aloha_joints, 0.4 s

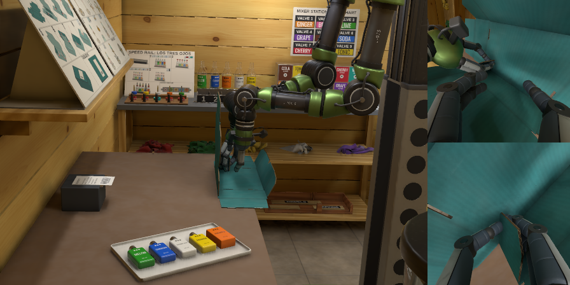R joints -21 6 75 -14 -95 -26, 485 -84 817, 31 20 -93, 60 72 35, 0, tips 0 0 142, 12 12 147, -12 11 146. L joints -15 0 92 0 -90 -65, 468 34 897, 14 -64 -76, -12 75 -65, 62, tips 0 52 146, 12 -28 147, -12 -28 147. Torso joints 771. Base. Camera 629 1788 1422, -5 -96 -27, -100 4 3
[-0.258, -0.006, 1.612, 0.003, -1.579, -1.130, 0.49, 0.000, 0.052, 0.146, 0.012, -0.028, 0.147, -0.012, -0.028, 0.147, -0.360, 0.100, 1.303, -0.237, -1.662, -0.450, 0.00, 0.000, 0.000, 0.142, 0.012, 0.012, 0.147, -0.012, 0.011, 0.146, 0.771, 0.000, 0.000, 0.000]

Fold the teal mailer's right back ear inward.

[-0.219, 0.090, 1.624, 0.075, -1.728, -0.958, 0.32, 0.000, 0.030, 0.145, 0.012, -0.028, 0.147, -0.012, -0.028, 0.147, -0.363, 0.121, 1.248, -0.233, -1.643, -0.446, 0.00, 0.000, 0.025, 0.125, 0.012, -0.016, 0.132, -0.012, -0.016, 0.132, 0.770, 0.000, 0.000, 0.000]
